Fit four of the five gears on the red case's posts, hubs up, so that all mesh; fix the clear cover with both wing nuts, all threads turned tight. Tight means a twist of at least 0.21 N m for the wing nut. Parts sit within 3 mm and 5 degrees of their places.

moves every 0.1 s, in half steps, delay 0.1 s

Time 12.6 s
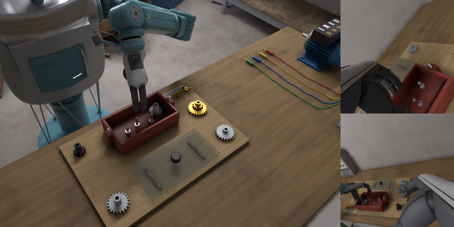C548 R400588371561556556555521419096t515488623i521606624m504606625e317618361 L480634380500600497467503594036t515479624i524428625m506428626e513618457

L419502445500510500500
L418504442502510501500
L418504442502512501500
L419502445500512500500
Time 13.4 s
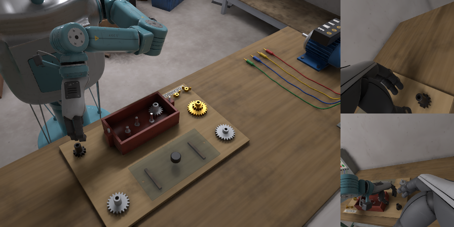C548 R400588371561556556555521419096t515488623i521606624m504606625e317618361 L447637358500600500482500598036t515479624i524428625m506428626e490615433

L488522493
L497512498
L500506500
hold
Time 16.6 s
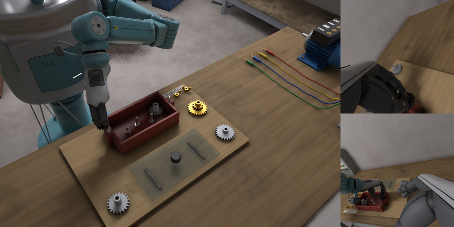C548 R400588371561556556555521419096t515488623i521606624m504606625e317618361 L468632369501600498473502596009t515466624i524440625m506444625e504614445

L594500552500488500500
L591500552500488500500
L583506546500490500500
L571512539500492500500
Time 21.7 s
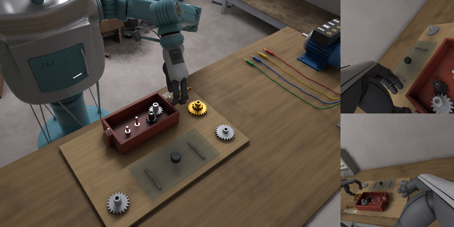C548 R400588371561556556555521419096t515488623i521606624m504606625e317618361 L516634394500600499457501590038t515480624i524427626m506426626e523621480

L577510531500480500500e508496539
L550516521500484500500
L521520509500490500500
L506514502
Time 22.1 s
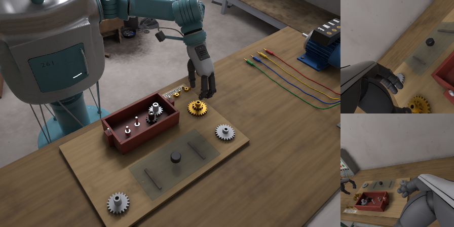C548 R400588371561556556555521419096t515488623i521606624m504606625e317618361 L530637400500600500445500584039t515480624i524427626m506426626e524621486

L500506500501498498500
hold
hold
L500512500t501497500i500503500m500504500
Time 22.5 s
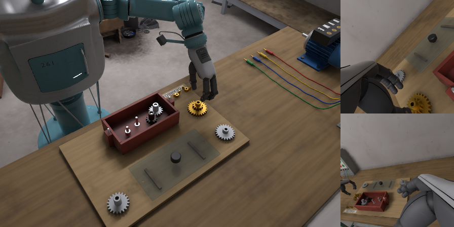C548 R400588371561556556555521419096t515488623i521606624m504606625e317618361 L530639400500600500444500583039t515480624i524427626m506426626e524621486

L500526500t501495500i500505500m500506500
L502540501t500495500i500505500m500506500
L500544500499502502500t500496500i500506500m500506500
L500538500t500496500i500506500m500506500
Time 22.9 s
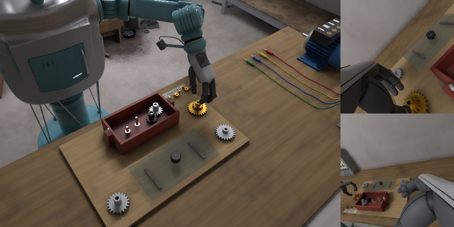C548 R400588371561556556555521419096t515488623i521606624m504606625e317618361 L530645400500600500444500583028t515475624i524432626m506432626e524625488

L500526500500500500500t500496500i500506500m500506500
L500514500t500496500i500506500m500506500
Lt500496500i500506500m500506500
Lt500496500i500506500m500506500
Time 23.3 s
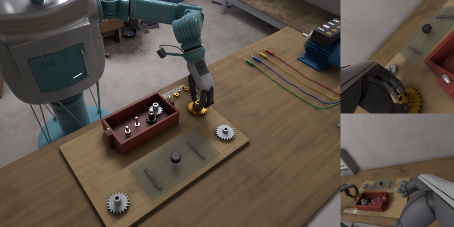C548 R400588371561556556555521419096t515488623i521606624m504606625e317618361 L530650400500600500445500583016t515471624i524439626m506440626e524626488

Lt500496500i500501499m500506499
Lt500496499i499503499m500502499
Lt500493498i499504499m500503498
Lt500490497i499506498m500505497
Li499506498m500506497
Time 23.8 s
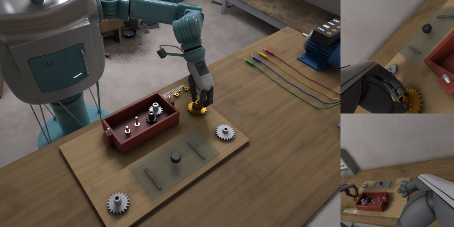C548 R400588371561556556555521419096t515488623i521606624m504606625e317618361 L530650400500600500445500583010t515468624i524443625m506443625e524626488

Lt501489497
Lt501488496i499506498m500506497
Lt501487496m500507497
Lt501486496i499507498
L500498500t501485496m499508497
L500488500t501485495
L500476500500502500500i498507497m499509496
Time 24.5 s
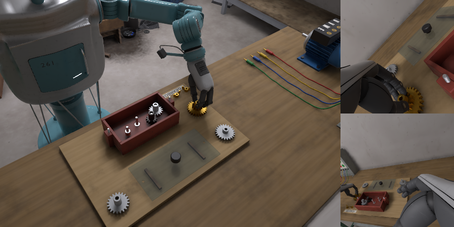C548 R400588371561556556555521419096t515488623i521606624m504606625e317618361 L530649400500600500445500583009t515468624i525443625m506443626e524626488

L497452498500504500500t502484494i498508497
L490430497500506500500t502482494i497509497m500510495
L469422488498510499500
L446432478498514499500t501483494m499510495
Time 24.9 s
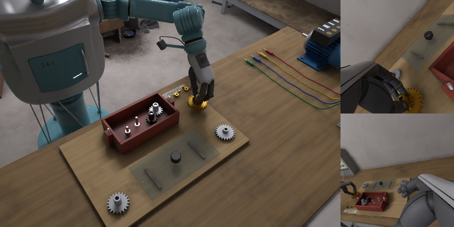C548 R400588371561556556555521419096t515488623i521606624m504606625e317618361 L529638399500600500448500585009t516467624i524443626m507443626e524621484

L424456467498516499500e492476458
L412480463500516500500
L407494461500518500500
L407498461497518500500
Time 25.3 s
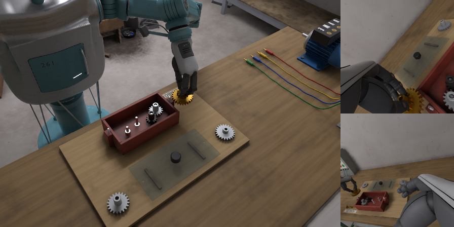C548 R400588371561556556555521419096t515488623i521606624m504606625e317618361 L512631392500600499458501591009t516467624i524443626m506444626e521618474

L407498461497516500500
L408500462500516500500
L417504466500514500500
L432512473497510500500e481498465
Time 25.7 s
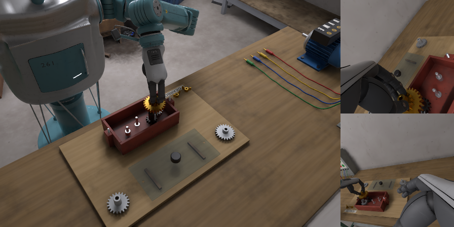C548 R400588371561556556555521419096t515488623i521606624m504606625e317618361 L492631384501600498470502595009t516467624i524443626m506444626e517618462

L458516483
L477516490
hold
L497502500
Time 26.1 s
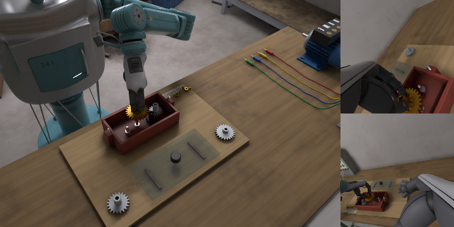C548 R400588371561556556555521419096t515488623i521606624m504606625e316618361 L484635380501600497473503596009t516467624i524443626m506443626e515618459

hold
hold
L500500500500502500500
L500502500500504500500
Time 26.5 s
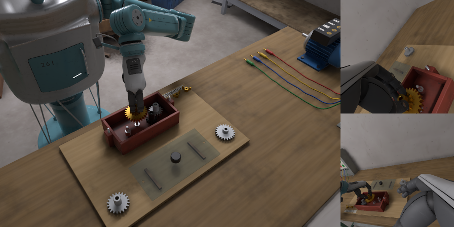C548 R400588371561556556555521419096t515488623i521606624m504606625e316618361 L484635380500600497473503596009t516467624i524443626m506443626e515619459

L500504500497508500500
L501506498497510500500t500483494
L501506498497508500500
L500506500
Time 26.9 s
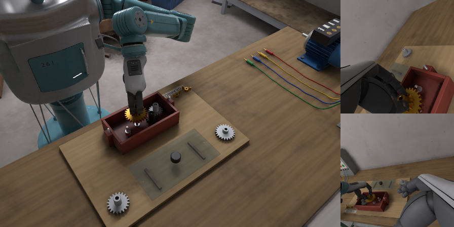C548 R400588371561556556555521419096t515488623i521606624m504606625e316618361 L484636380500600496478504598009t516467624i524443626m506443626e516620461

L500508500500502500500
L500510500
L500510500
L499508502
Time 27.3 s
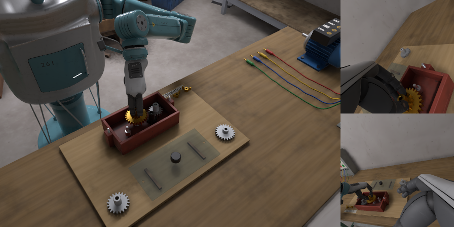C548 R400588371561556556555521419096t515488623i521606624m504606625e316618361 L484638380500600496480504598009t515467624i524443626m506443626e516622461

L500508500
L500508500
L500508500
L500510500
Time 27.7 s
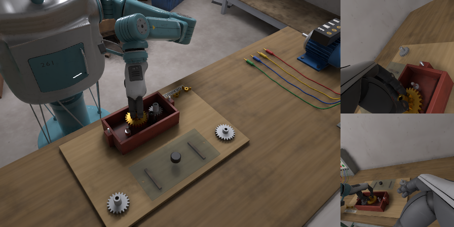C548 R400588371561556556555521419096t515488623i521606624m504606625e316618361 L484640380500600496480504598009t515467624i524443626m506443626e516623462

L500510500
L500508500
L500508500
L500508500
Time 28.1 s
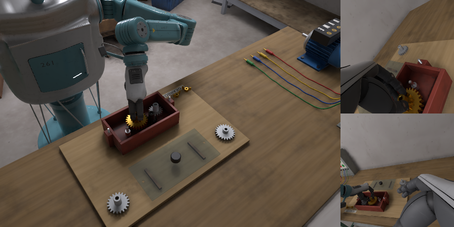C548 R400588371561556556555521419096t515488623i521606624m504606625e316618361 L484643380500600496480504598009t515467624i524443626m506443626e516624462

L500508500t499483494
L502512501
L500512500
L500508500
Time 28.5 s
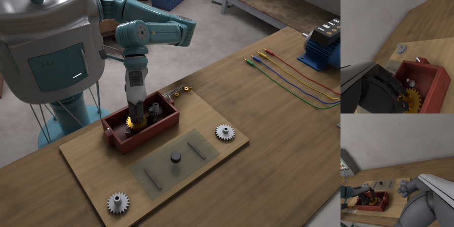C548 R400588371561556556555521419096t515488623i521606624m504606625e316618361 L484645380500600496480504598009t515467624i523443626m506443626e516626463

L500508500
L500498500
hold
hold
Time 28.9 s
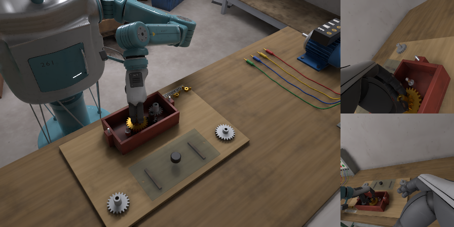C548 R400588371561556556555521419096t515488623i521606624m504606625e316618361 L484646380500600496480504598009t515467624i523443626m506443626e516626463

hold
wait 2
L500498500t500486495i499507497m500508496
Lt500494499i500503499m500503499
Lt500501500i500499500m500499500
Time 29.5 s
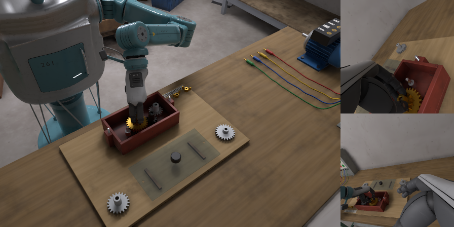C548 R400588371561556556555521419096t515488623i521606624m504606625e316618361 L484646380500600496480504598009t514468624i524444625m506443626e516626463

L500494500m500499500
L500480500t500501500i499498500m500498500
L503466500t500501500i499498500m500498500
L516450499500498500500t500504500i500494500m500495500
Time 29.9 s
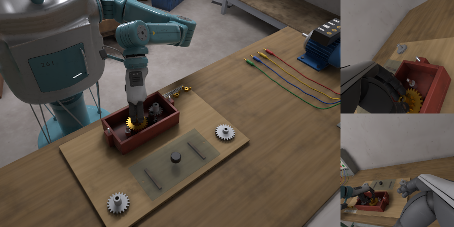C548 R400588371561556556555521419096t515488623i521606624m504606625e316618361 L484642380500600495480505598013t514470624i523442626m506441626e516624462

L534444498500492500500t500509500i500488500m500489500
L564462496502486501500t501511500i500487500m500487499
L588488494503482500500t501507500
L602502493503482500500m501495500
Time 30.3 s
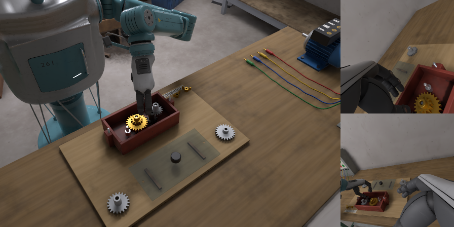C548 R400588371561556556555521419096t515488623i521606624m504606625e316618361 L494634379500600496473504596035t515479624i523429626m506429625e517620463

L602502493500480500500i501498500
L600502494500480500500
L600504494503480500500
L602504493503480500500e500486500
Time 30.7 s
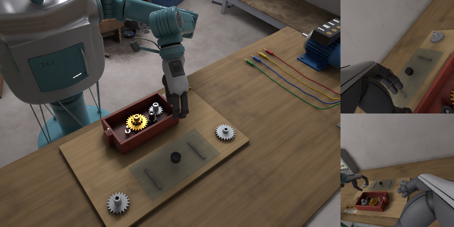C548 R400588371561556556555521419096t515488623i521606624m504606625e316618361 L516634378500600497459502591040t515481624i524426626m507426626e518619465

L600504491501480498500e498484496
L600502494501480498500
L598504494501480498500
L580516494501480498500
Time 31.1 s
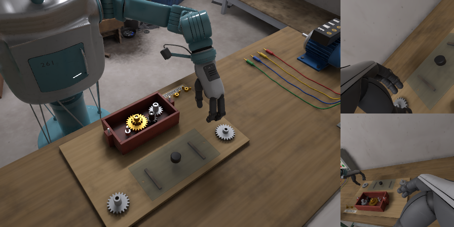C548 R400588371561556556555521419096t515488623i521606624m504606625e316618361 L538635377500600499446500584040t515481624i524426626m507426626e517616463

L560528494500482500500
L534530496500488500500
L511526499501494498500
L503514500500496497500
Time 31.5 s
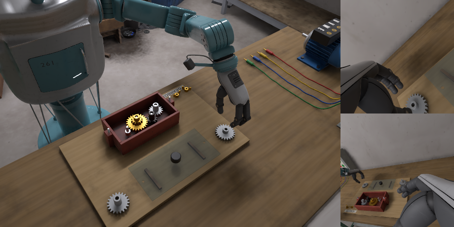C548 R400588371561556556555521419096t515488623i521606624m504606625e316618361 L549640376499600500437500578040t515481624i524426626m507426626e516617460

hold
L500502500500500500500
hold
L498502499t500497500i500504500m500503500
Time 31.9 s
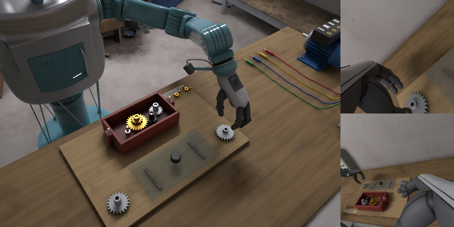C548 R400588371561556556555521419096t515488623i521606624m504606625e316618361 L549641376500600500436500577040t515481624i524426626m507426626e516617461

L500512500t500495500i500506500m500506500
L500526500t500495500i500506500
L502538501t500496500i500507500m500506500
L500546500t500496500i500507500m500506500
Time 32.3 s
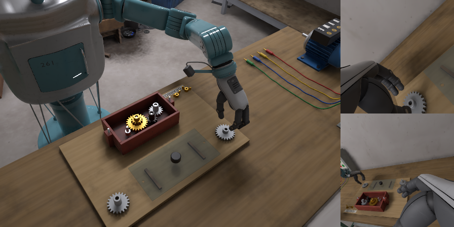C548 R400588371561556556555521419096t515488623i521606624m504606625e316618361 L549645376500600500436500577029t515476624i524432626m507432626e516620462

L500538500t500496500i500507500m500506500
L500528500t500496500i500507499m500506499
L500514500t500496500i500507499m500506499
Lt500496500i500506500m500505500
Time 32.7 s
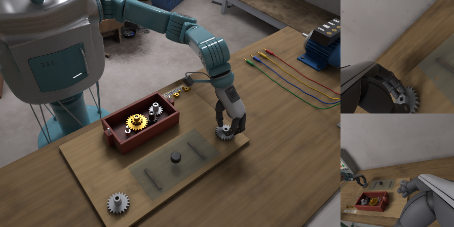C548 R400588371561556556555521419096t515488623i521606624m504606625e316618361 L549653376500600500436500577017t516472624i524441625m507439625e517624463

Lt500495500i499500500m500499500
Lt500499500i499500500m500501500
Lt500494498i499503498m500503498
Lt501489496i499508497m499507497
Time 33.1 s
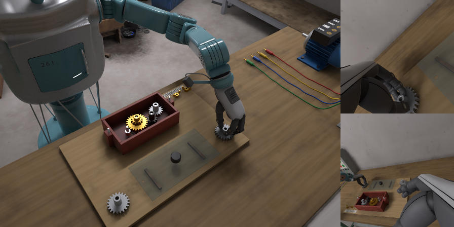C548 R400588371561556556555521419096t515488623i521606624m504606625e316618361 L549653376500600500436500577012t515469624i524443625m507441625e517623463

Lt501485495i498509497m499508496
Lm499507497
hold
hold
L500490500
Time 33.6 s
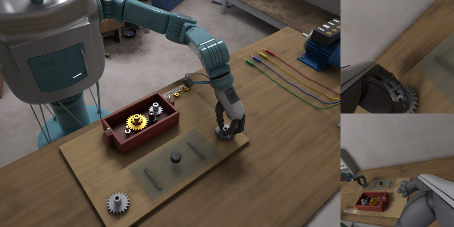C548 R400588371561556556555521419096t515488623i521606624m504606625e316618361 L549653376500600500436500577009t515468624i523445625m506442625e517624463

L500476500500502500500
L498452499499506502500
L490434500500510500500
L468424498500512500500e498458496
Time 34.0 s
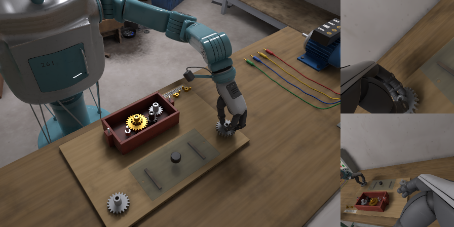C548 R400588371561556556555521419096t515488623i521606624m504606625e316618361 L549644376500600500439500580009t515468624i523445625m506442625e516619461

L442430496500516500500
L421454495498518499500
L406480494498518499500
L401496494500516500500
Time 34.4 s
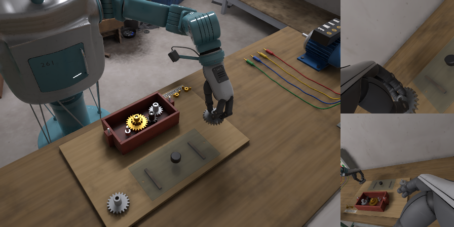C548 R400588371561556556555521419096t515488623i521606624m504606625e316618361 L533634375501600499450501586009t515468624i523445625m506442625e516616462

L401498494499516502500
L401500494499516502500
L399500493500516500500
L399498493500516500500e491498483
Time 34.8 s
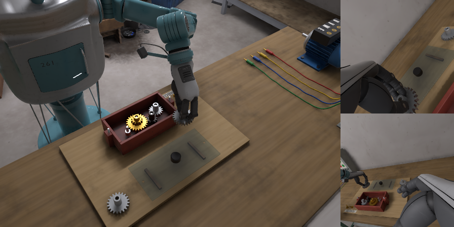C548 R400588371561556556555521419096t515488623i521606624m504606625e317618361 L511634373501600498460502592009t515468624i523445625m506442625e515618460

L399498493500518500500e489496481
L399498493499518502500
L402500496499516502500t500487496
L414508497500512500500
